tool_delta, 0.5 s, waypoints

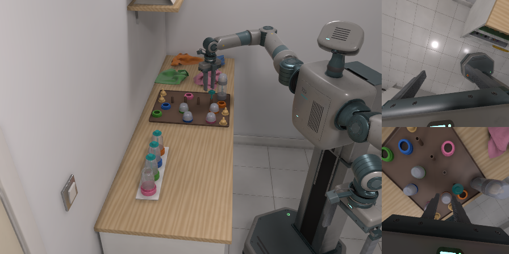R 113 961 1801, 0 100 -1, 81 1 58, 39. L 435 819 626, 0 100 0, -35 0 94, 128. Base. Camera 1111, 0 57 82, 100 -1 0

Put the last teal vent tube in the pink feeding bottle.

R525544518499501500500 L501500500500500500500 B500500500
